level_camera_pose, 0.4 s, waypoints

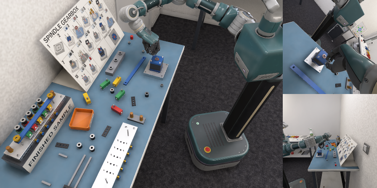R 48 774 874, -1 99 -10, 97 -1 -23, 8, tips 15 35 124, 24 57 125, 6 60 125, -10 41 59, -21 40 54. Base. Camera 915, 0 79 61, 100 0 0
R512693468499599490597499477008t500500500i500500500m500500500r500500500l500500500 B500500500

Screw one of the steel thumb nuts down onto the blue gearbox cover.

R513697466499599489598499483000t501504499i499498499m500498499r500501499l500501500
